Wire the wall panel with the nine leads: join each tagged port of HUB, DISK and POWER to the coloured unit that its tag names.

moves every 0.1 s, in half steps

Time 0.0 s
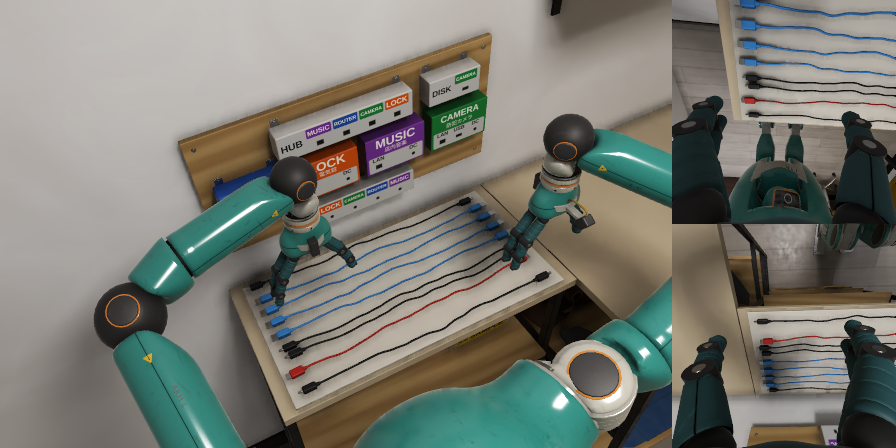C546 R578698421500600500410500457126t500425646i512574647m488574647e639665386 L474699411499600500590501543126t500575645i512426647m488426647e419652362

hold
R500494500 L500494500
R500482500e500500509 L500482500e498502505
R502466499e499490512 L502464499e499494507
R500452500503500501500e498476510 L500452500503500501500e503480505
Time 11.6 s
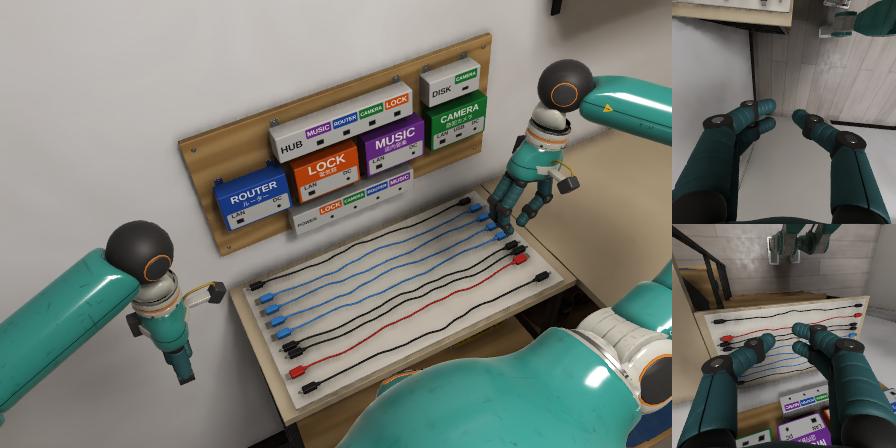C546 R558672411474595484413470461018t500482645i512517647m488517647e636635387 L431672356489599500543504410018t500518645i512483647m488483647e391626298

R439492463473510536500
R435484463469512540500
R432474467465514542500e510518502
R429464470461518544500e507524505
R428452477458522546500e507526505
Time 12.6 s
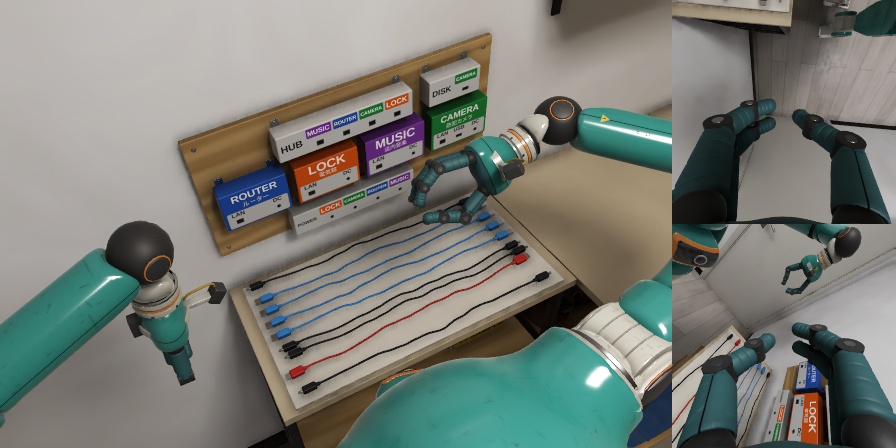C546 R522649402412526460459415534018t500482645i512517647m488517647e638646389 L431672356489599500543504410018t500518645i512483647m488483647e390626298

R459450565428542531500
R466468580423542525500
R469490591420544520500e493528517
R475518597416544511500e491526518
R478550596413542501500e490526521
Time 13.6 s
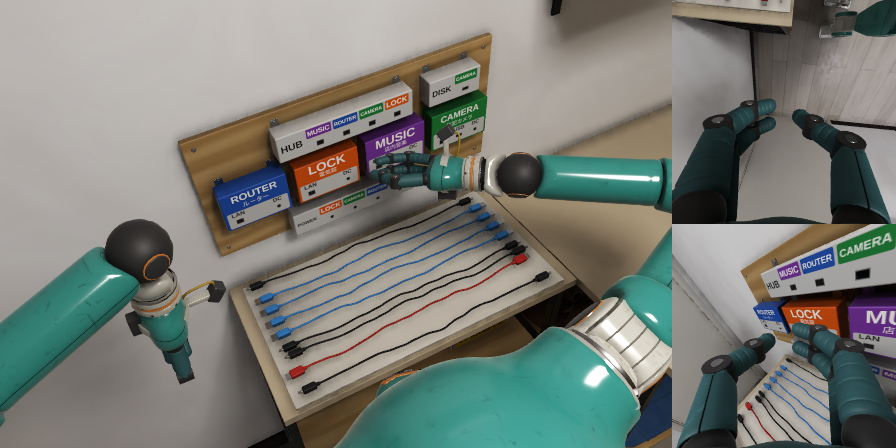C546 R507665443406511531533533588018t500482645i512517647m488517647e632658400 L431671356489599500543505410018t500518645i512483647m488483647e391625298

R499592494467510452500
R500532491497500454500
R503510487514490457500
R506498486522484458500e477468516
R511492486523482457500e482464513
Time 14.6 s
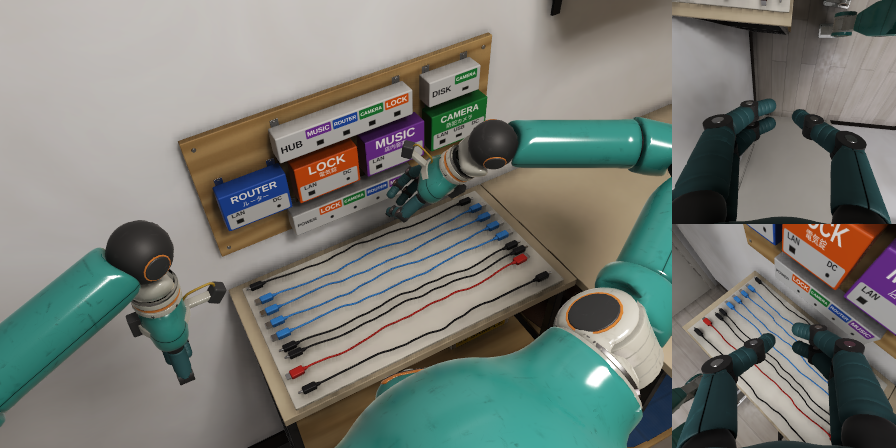C546 R512679434440574529532490594018t500482645i512517647m488517647e622644407 L431672356489599500543504410018t500518645i512483647m488483647e391626298

R530484476514476462500e487468502 Le502498499
R533486477511476463500e488468499
R535480476510476466500e492472497 Le496508502
R536478478511476468500e493470495
R536484478509478469500e494476496
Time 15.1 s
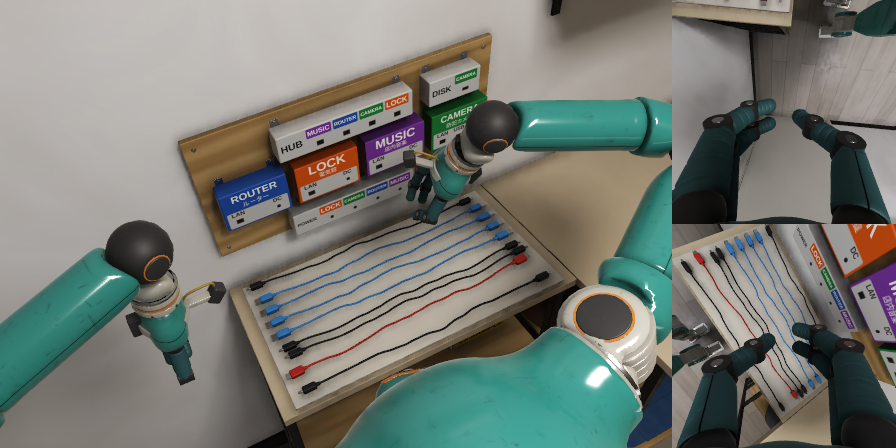C546 R522674428460588527503472596018t500482645i512517647m488517647e620635407 L431672356489599500543504410018t500518645i512483647m488483647e390626298

R535484476505480469500e495478498
R536488473500480469500e490476498
R535492471498480470500e488478499
R536496469494480470500e490486503
R537500466489480470500e487484502
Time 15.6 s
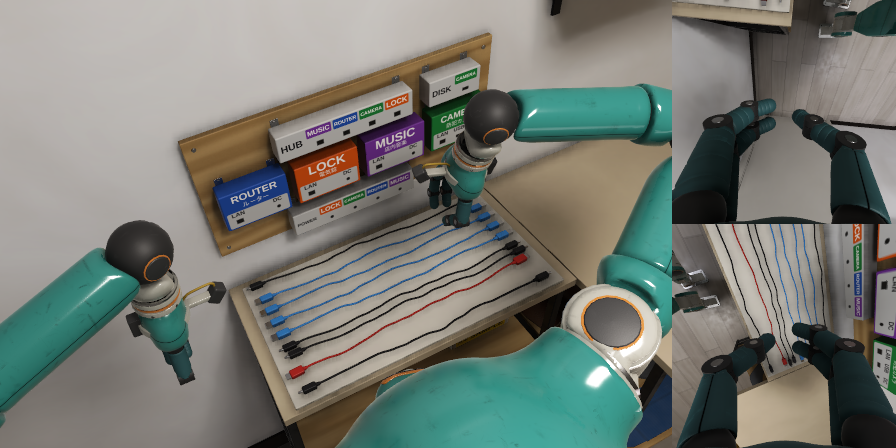C546 R532672420482596522477474594018t500482645i512517647m488517647e617630406 L431672356489599500543504410018t500518645i512483647m488483647e390626299

R537500466488482470500e487484502
R533500468487486473500e487488504
R528500471488488477500e489492505
R522500478490490480500e492488502
R518500482493492486500e494492501
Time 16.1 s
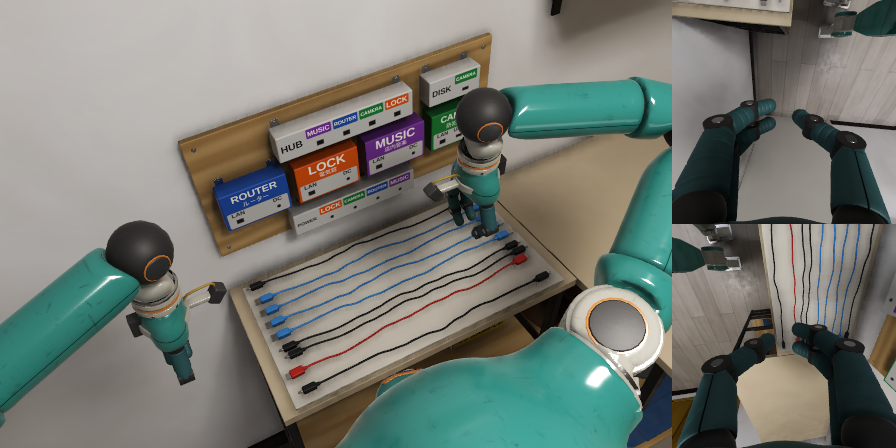C546 R541672412501599512461489591018t500482645i512517647m488517647e615626407 L431672356489599500543504410018t500518645i512483647m488483647e390626299

R512498488495494489500
R507500492495496494500
hold
hold
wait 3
R501502502
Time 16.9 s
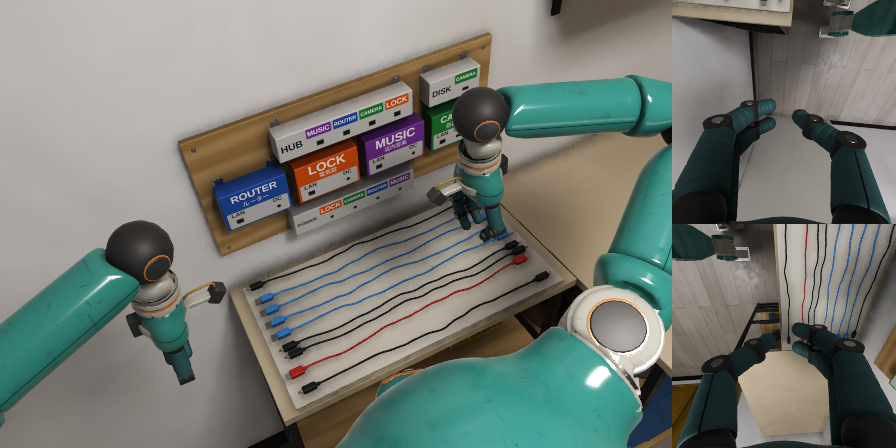C546 R543672410507599508457496590018t500482645i512517647m488517647e614626407 L431672356489599500543504410018t500518645i512483647m488483647e390626299

hold
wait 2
B500499500
B501495500
B502489499
B502483499
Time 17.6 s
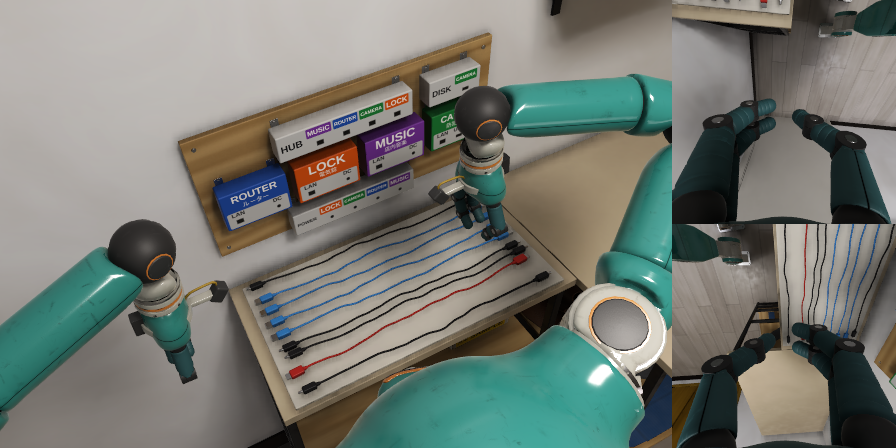C546 R545672411507599508457496590018t500482645i512517647m488517647e616626408 L432672357489599500543504410018t500518645i512483647m488483647e392626300

B503478499
B503474498
B504470498
B504467498
B505465498
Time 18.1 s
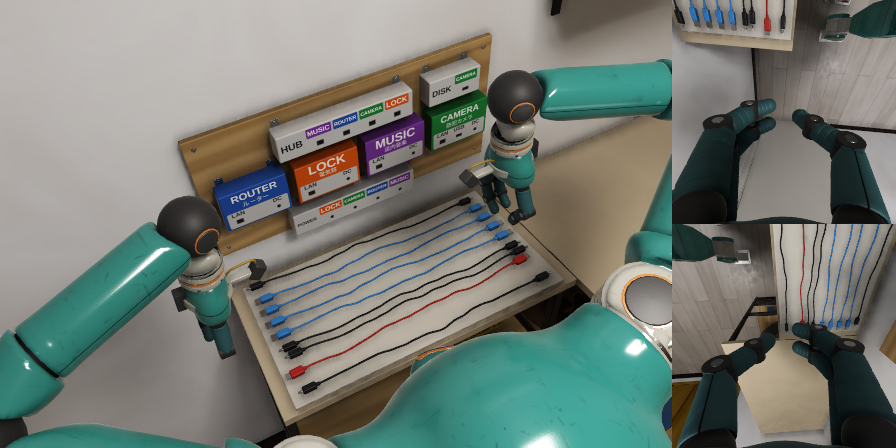C546 R556672418507599508457496590018t500482645i512517647m488517647e629626416 L444672364489599500543504410018t500518645i512483647m488483647e405626309

B505464498
B505464498
B504465498
B504467498
B504470498
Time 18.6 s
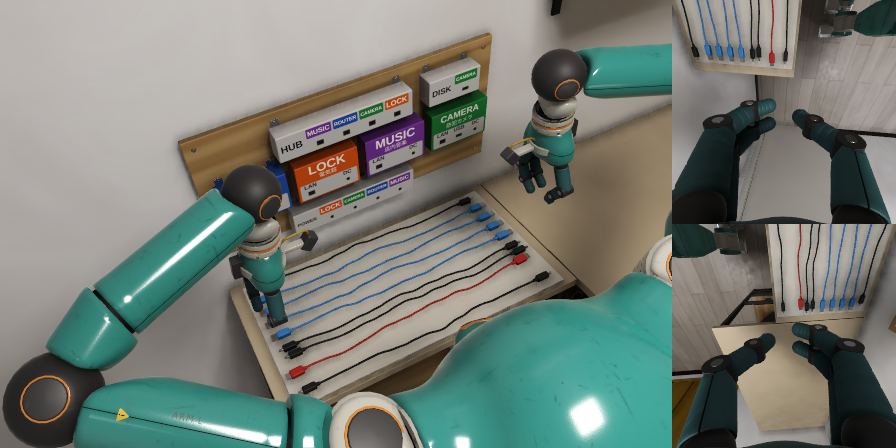C546 R576672429507599508458496591018t500482645i512517647m488517647e646626425 L462672377489599500542504409018t500518645i512483647m488483647e421626320

B504473498
B503477498
B502482499
B501488499
B501493499
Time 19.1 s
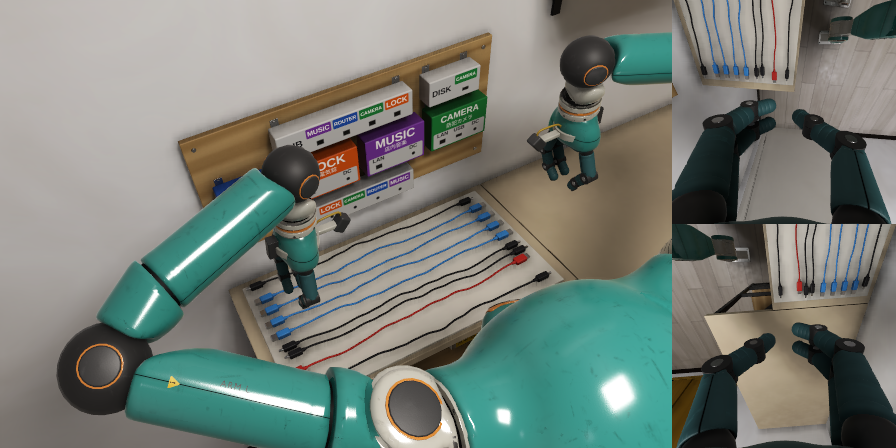C546 R586672435507599508458496591018t500482645i512517647m488517647e656626431 L472672383489599500541504409018t500518645i512483647m488483647e430626327

hold
hold
hold
hold
hold
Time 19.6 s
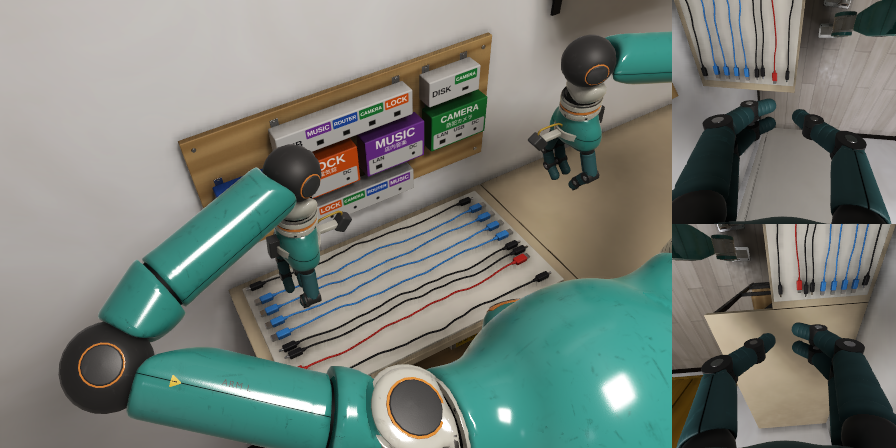C546 R586672436507599508459496591018t500482645i512517647m488517647e657626431 L473672384489599500541504409018t500518645i512483647m488483647e431626328

hold
hold
R494520505 L496522506
R487546513 L493546517
R480574523 L489572528
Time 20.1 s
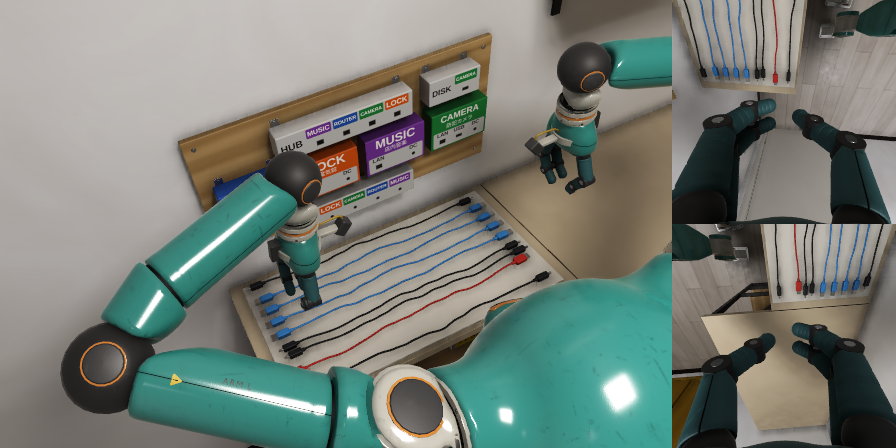C546 R586675436507599508459496591018t500482645i512517647m488517647e656627433 L472675385489599500541504409018t500518645i512483647m488483647e430628329

R475590530500498500500 L486590534
R473598531 L484600535
R473598531 L484600535
R472598529e470534529 L482600536e496532529
R472598529 L485598537
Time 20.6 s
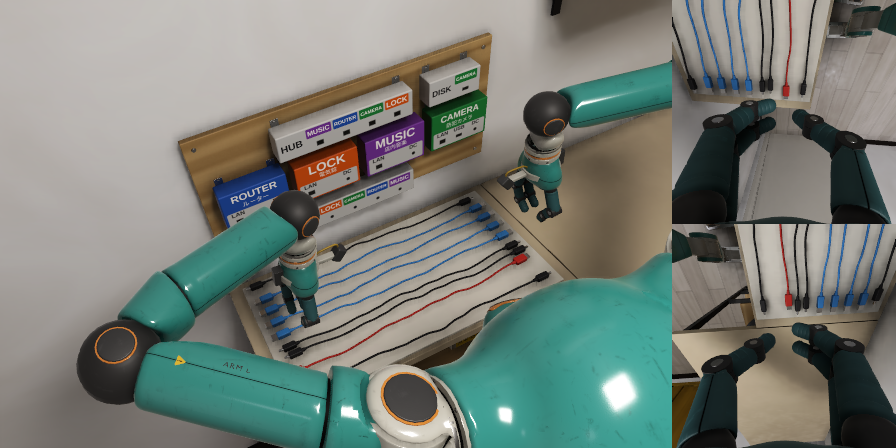C546 R579700444507599507458497591018t500482645i512517647m488517647e648637441 L469700394489599499541504409018t500518645i512483647m488483647e428637336

R473594531503498501500 L484596535502502499500
R478588527 L487590531
R484558517 L491560522
R491530509 L495530512
R497510504 L497510504
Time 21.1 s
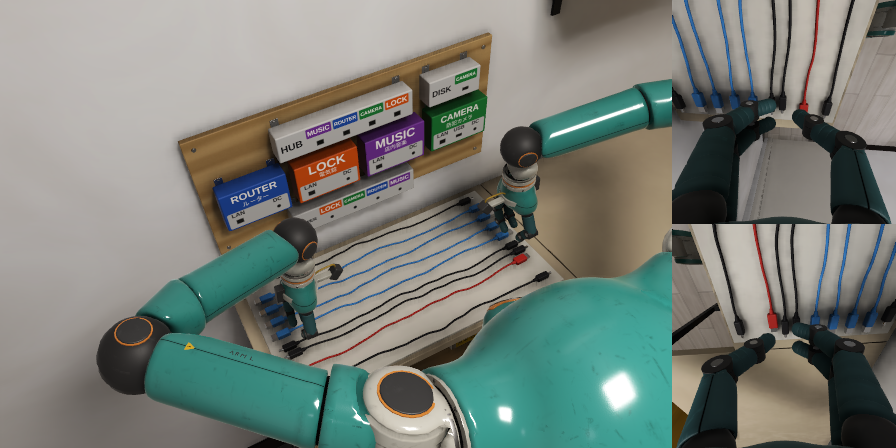C546 R572721451507599508457496590018t500482645i512517647m488517647e642646446 L465722402490599500540504409018t500518645i512483647m488483647e428646343

hold
hold
R494512496499500503500t500503500i500498500m500498500 L502514499501500497500t500497500i500502500m500502500
R486528494496500506500t500503499i500497499m500497499 L503530501502500495500t500498499i500502499m500502499
R478544491495498507500t500502500i500498500m500498500 L505548502504500491500t500498500i500502500m500502500
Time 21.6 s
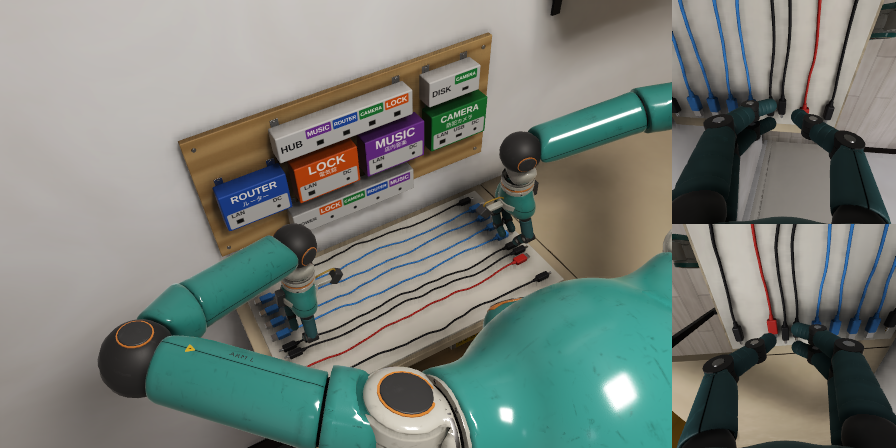C546 R571724451506600508457496590016t500483645i512516647m488516647e641648447 L465725402491600500541504409016t500517645i512484647m488484647e428648343

R473552491496498509500t500502499i500497499m500497499e485524510 L508556503506502490500t500498500i500502500m500502500
R476552492496500509500t500500501i500499500m500499500 L507554501504502491500t500500501
R481544494497500508500t500502499i500498499m500498499 L504546500t500498500i500502500m500502500e500516504
R489532496t500504499i500497499m500497499 L501532502501500497500t500500501i500500501m500500501
R497526499t500500501i500501500m500501500 L501524502i500499500m500499500
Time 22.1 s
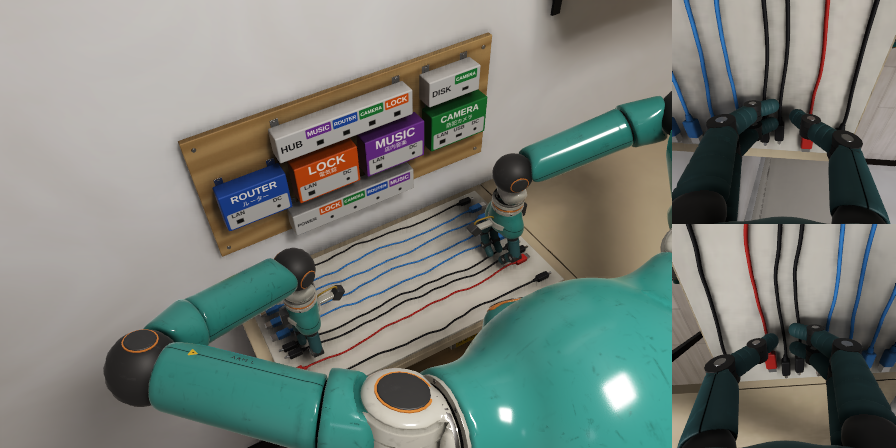C546 R565736449498600504457496590010t500486644i512513646m488513646e638654448 L467738402498600504540504408011t500515645i512486647m488486647e427653343

R502518499t500499501 L500518500t500501500i500499500m500499500
R500506500i500502501m500502501
hold
L500502500
hold
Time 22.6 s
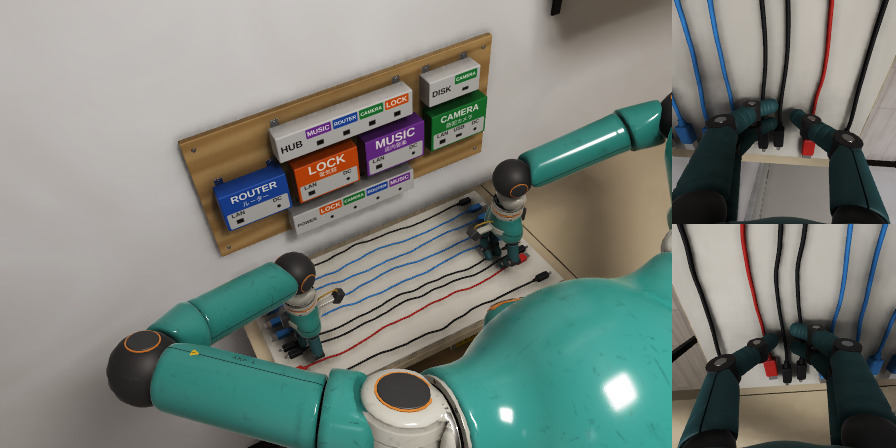C546 R565739449498600504457496590012t500485645i512514647m488514647e637656449 L467740402498600503540504408013t500515645i512485647m488485647e427654344

hold
Rt500493500i500507500m500507500 Lt500509501i500493500m500493500
Rt500484500i500515500m500515500 L499502503t500514501i500490500m500490500
Rt500478500i500522500m500522500 L497502504t500515501
L497502504t500514501
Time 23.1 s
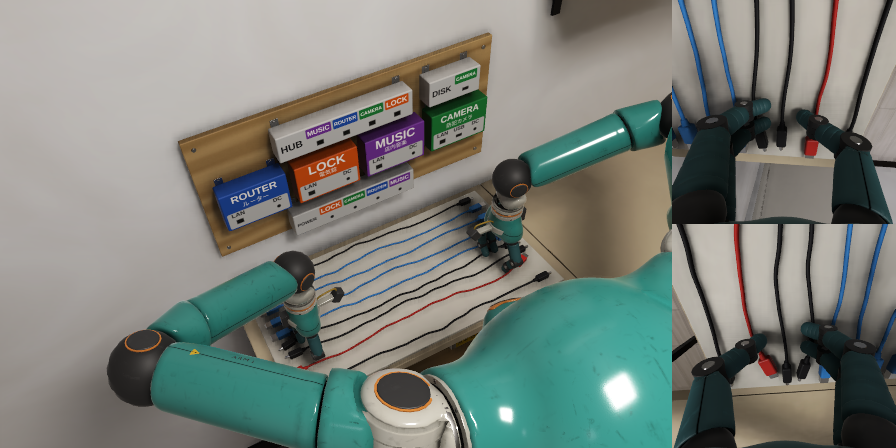C546 R565739449498600504457496590037t500472646i512526647m488526647e637656449 L467740403498600504540504408028t500522645i512478647m488478647e427654344

L497502504t500511501
L499502503
R499500503t500498500 L499502503
L499502503
L497502504t500503501
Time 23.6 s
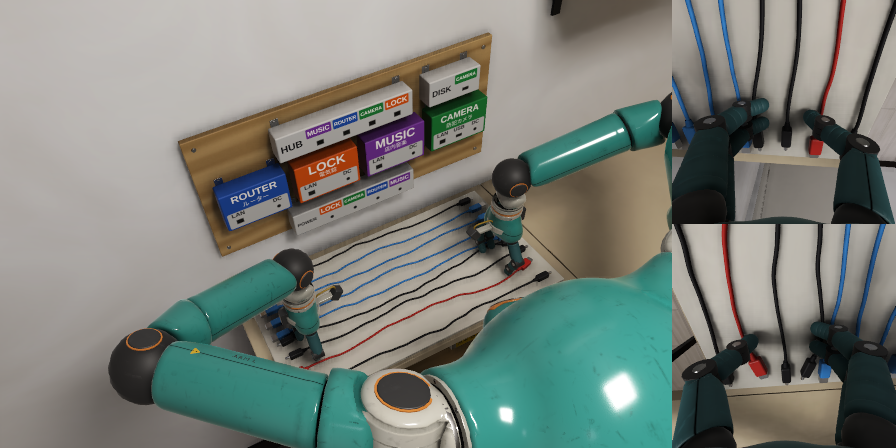C546 R565739449498600504457496590057t500462645i512537647m488537647e637656449 L466740404499600503540504408038t500530645i512476647m488476647e427655344

L497500504t500501501
L496488502501500502500t500499501
L494474496500500504500t500498501
L485466487496500511500t500496500
L479468479494500514500t500495499
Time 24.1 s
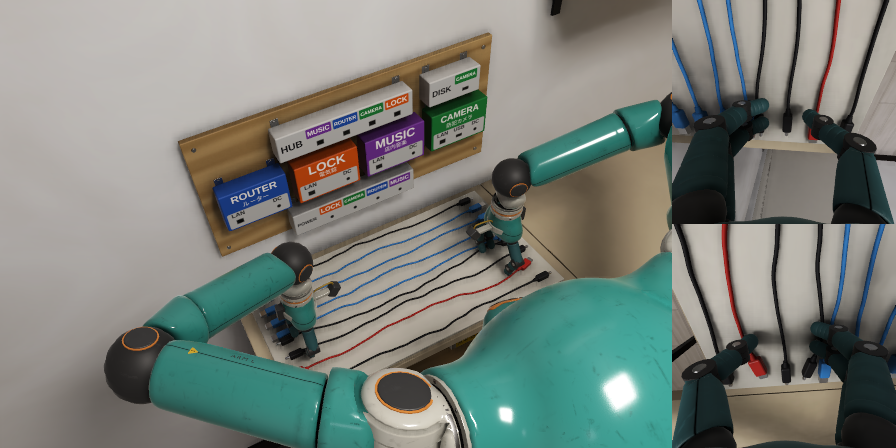C546 R565739449498600504457496590058t500462645i512537647m488537647e637656449 L464735403493600502540504408036t500529646i512476647m488475647e427652344

L483480484495500512500
hold
L499500498t500499500
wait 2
R500498500
R504486503
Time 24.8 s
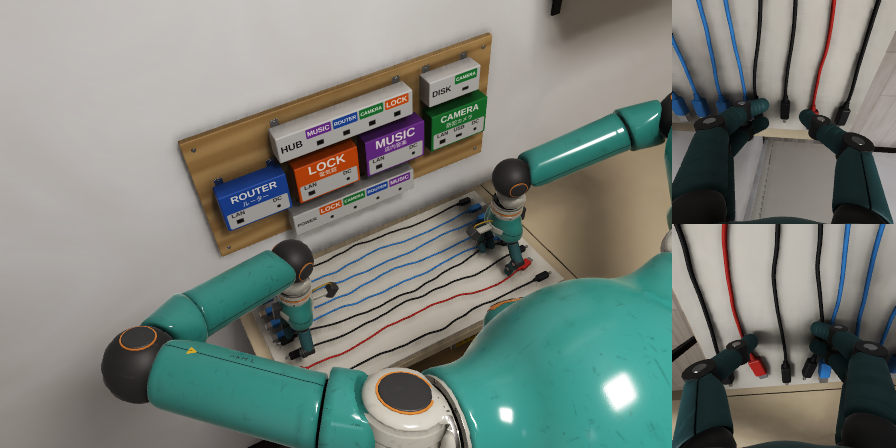C546 R565739449498600504457496590058t500462645i512537647m488537647e637656449 L462733401490599500540504408033t500526645i512476647m488475647e427651343

R512472505501500497500
R529470514504500491500
R546476520505500488500
R542486517504500489500
R529492513503500492500
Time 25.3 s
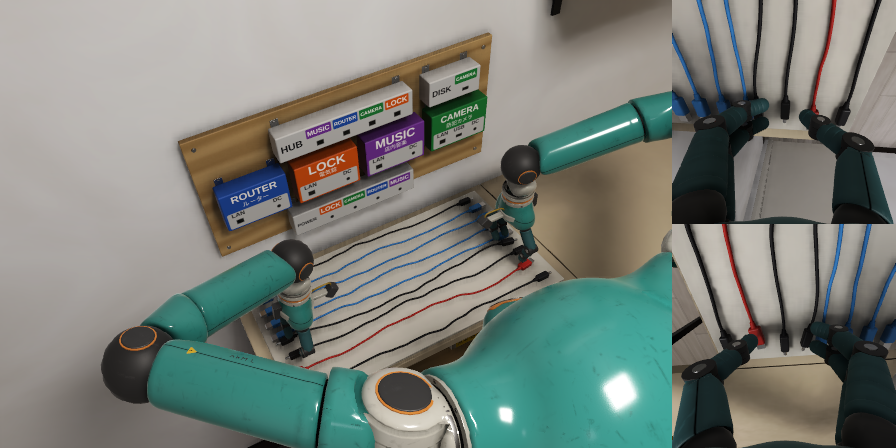C546 R573733452505600507457496590058t500462645i512537647m488537647e642651447 L462733401490599500540504408033t500526645i512476647m488475647e427651343

R514496506
hold
hold
Rt500504500i500496500m500496500
R498500501t500512500i500488500m500488500
R497502499499500503500t500512500i500488500m500488500
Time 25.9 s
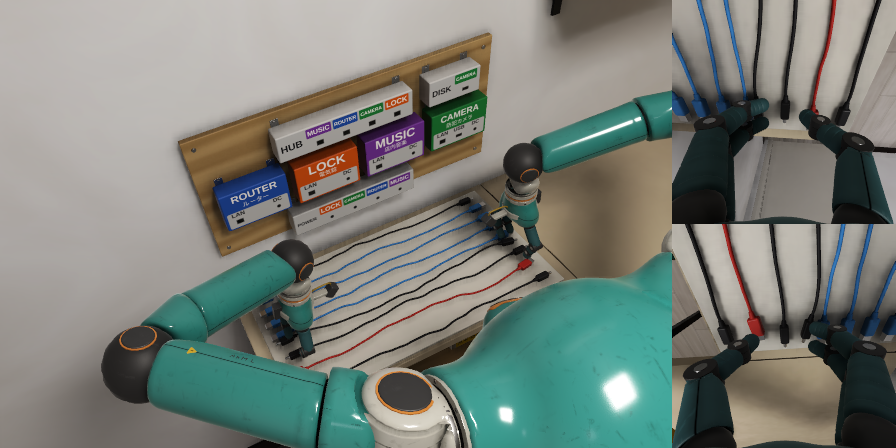C546 R575732453507599508457496590055t500463645i512536647m488536647e643651446 L462733401490599500540504408033t500526645i512476647m488475647e427651343

R497504499t500512500i500488500m500488500
R497504499499500503500t500512500i500488500m500488500
R496504500499500503500t500506500i500495500m500495500
R497502499499500503500t500504499i500496499m500496499
R497502499499500503500t500503500i500496500m500496500
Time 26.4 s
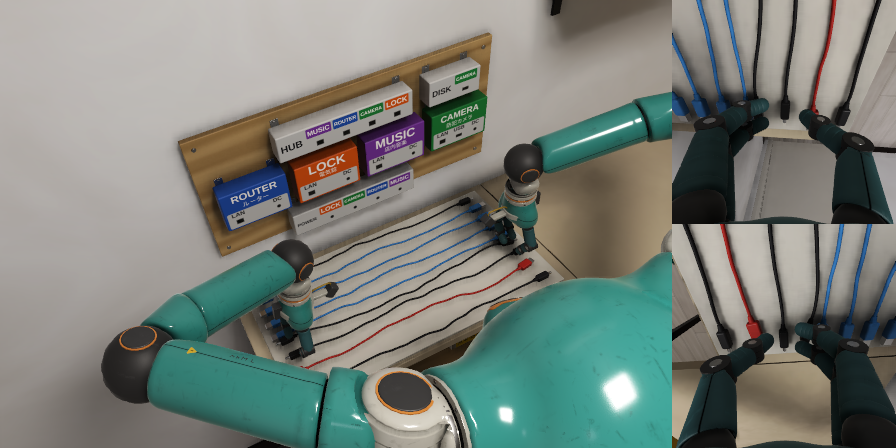C546 R574733453505600507457496590023t500480646i512520647m488520647e643651446 L462733401490599500540504408033t500526645i512476647m488475647e427651343

R497504499499498503500t500502500i500498500m500498500
R497504499499498503500t500505499i500496499m500497499
R497502499499500503500t500501500i500499500m500499500
R497502499497500504500t500503499i500497499m500497499
R497504499t500501501i500498501m500498501
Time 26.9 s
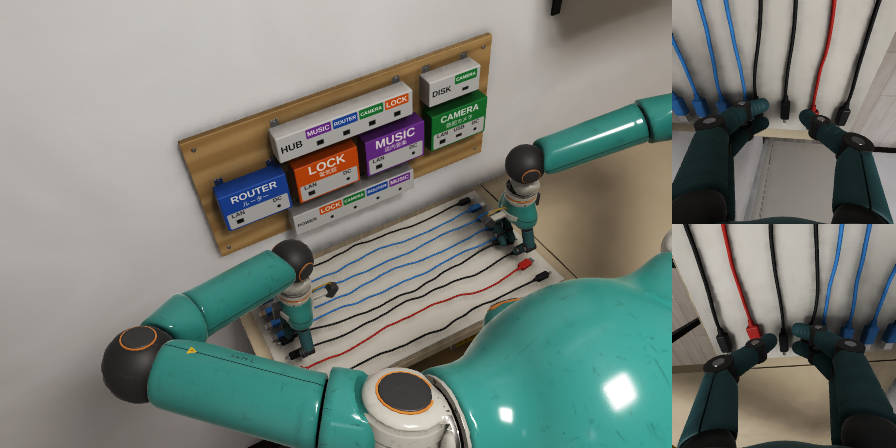C546 R573734453502600506456496590016t500484645i512516646m488517646e644652446 L462733401490599500540504408033t500526645i512476647m488475647e427651343

R498504501499500503500t500501500i500499500m500499500
R497502499499500503500t500504499i500497499m500497499
R497502499499500503500t500500501i500499500m500499500
R497504499499500503500t500499500
R497506499499500503500t500498501
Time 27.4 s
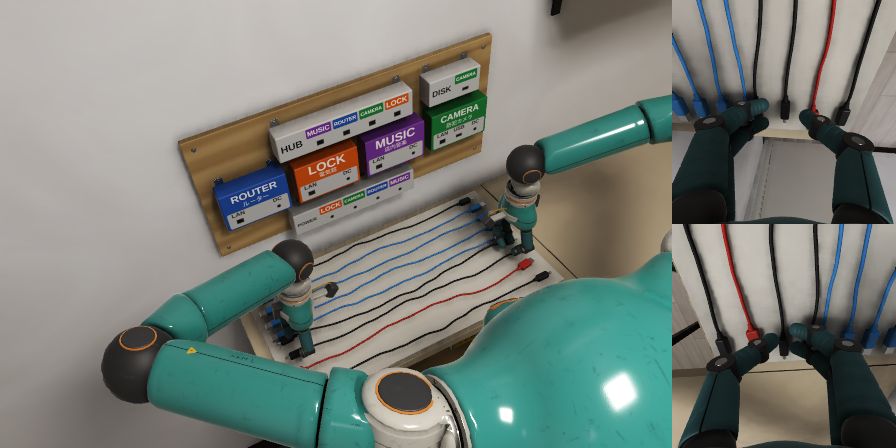C546 R572735453499600504456496590011t500485645i512514646m488514646e644652446 L462733401490599500540504408033t500526645i512476647m488475647e427651343

R500510500
R500514500
R500518500
R500520500
R500514500
